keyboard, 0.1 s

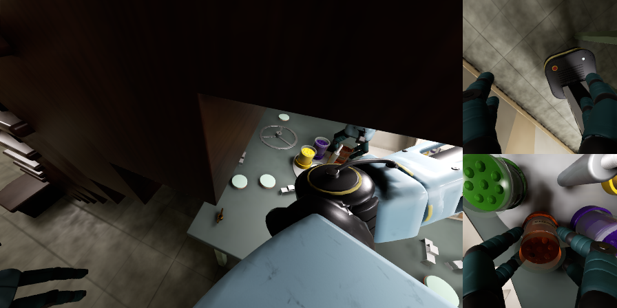R 450 445 447, 0 100 0, -86 0 51, 38, tips 19 -27 130, 19 28 130, -19 27 130, -19 -26 130. L -351 392 1, 0 100 0, 89 0 45, 112, tips 19 66 131, 19 -66 131, -19 -66 131, -19 66 131. Base. Head -47 46. Camera 513, 0 72 69, 100 0 0

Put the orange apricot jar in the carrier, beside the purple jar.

R> f1 x1 thumb 0 -14 3 index -2 20 6 middle -2 21 6 ring -2 -20 6
